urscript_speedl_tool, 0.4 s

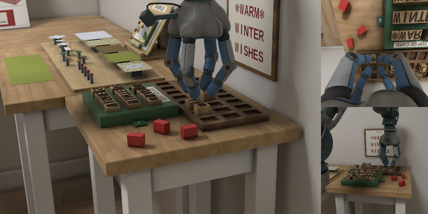R 63 269 891, 0 100 0, 46 0 89, 29, tips 0 -24 157, 24 0 157, 0 24 157, -23 0 157. Base. Camera 337, -1 33 94, 100 4 0

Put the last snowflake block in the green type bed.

speedl(in_tool([-0.009, -0.004, 0.005, 0.00, 0.00, 0.00]), a=5)
rq_move(207)
set_thumb([0.000, 0.000, 0.000])
set_index([0.000, 0.000, 0.000])
set_middle([0.000, 0.000, 0.000])
set_ring([0.000, 0.000, 0.000])
set_base([0.000, 0.000, 0.000])
